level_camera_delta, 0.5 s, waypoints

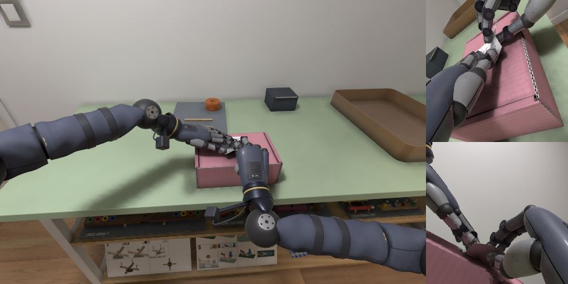R 70 360 452, -9 38 92, 1 -92 38, 0, tips 14 39 124, 23 53 124, 6 54 124, -10 43 56, -22 41 51. L -26 418 479, 17 98 6, -93 19 -30, 30, tips 55 -104 74, 27 -144 95, 5 -155 100, -17 -145 98, -40 -123 85. Base. Head -3 36. Camera 1268, 0 59 81, 100 0 0

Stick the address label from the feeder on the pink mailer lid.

R501497505495500500524t502486500i500511501m500510501r500497508l501498507 L498510499498500505485t504502500i500507508m499508508r499502502l500500500 B500500500
